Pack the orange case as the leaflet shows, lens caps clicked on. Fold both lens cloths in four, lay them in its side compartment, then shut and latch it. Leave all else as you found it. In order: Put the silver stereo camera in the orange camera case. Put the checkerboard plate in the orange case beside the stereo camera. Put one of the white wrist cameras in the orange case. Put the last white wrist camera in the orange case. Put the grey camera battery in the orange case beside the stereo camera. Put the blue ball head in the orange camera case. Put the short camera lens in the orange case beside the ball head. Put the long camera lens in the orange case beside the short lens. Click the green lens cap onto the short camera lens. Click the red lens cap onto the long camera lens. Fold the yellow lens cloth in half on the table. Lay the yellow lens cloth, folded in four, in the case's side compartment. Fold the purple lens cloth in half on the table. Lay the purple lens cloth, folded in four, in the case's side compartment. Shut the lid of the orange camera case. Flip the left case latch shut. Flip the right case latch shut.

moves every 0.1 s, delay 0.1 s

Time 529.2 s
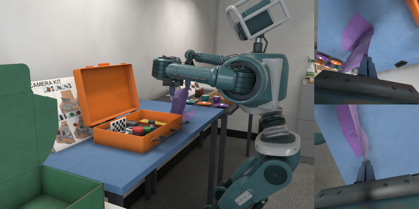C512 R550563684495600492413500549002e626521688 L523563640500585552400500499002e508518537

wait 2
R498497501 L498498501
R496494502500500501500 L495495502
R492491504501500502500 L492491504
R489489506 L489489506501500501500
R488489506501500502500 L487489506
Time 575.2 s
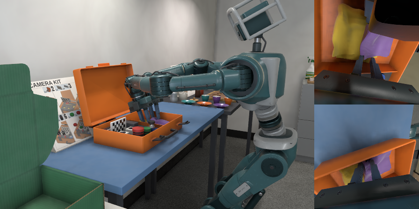C512 R502590600524594475584467457021e560524633 L490589579532594491585468457022e506532516

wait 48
R499497500501500502500 L499497500501500501500
R498492501502499504500 L498493501502501504500
R498485502503499506500 L498486501504501507500e500489491
R498480502505500508500 L499480501505500508500
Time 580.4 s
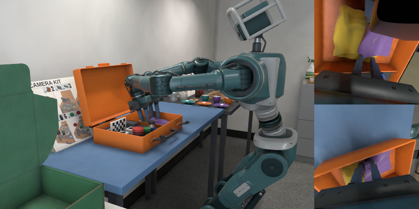C512 R502588600521595477585470457021e561521635 L490588579529595493585471456022e506531515

R500476501505500509500 L500476498505500509500
R503474501505500510500 L501474497505500509500
R505474501504500509500 L502474495505500509500
R507474501504500508500 L503475494504500508500
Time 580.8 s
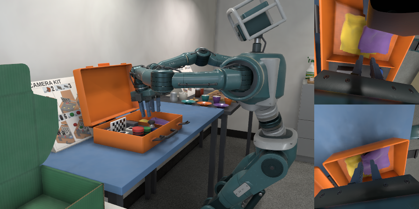C512 R502578601508598484588486455021e564508642 L490578578516599500588486455022e508526508

R508478501503500507500 L504479492503500506500
R510482501503500505500 L505482492503500505500
R509487500502500503500 L505487493502500504500
R506491500501500502500 L503491494501500502500
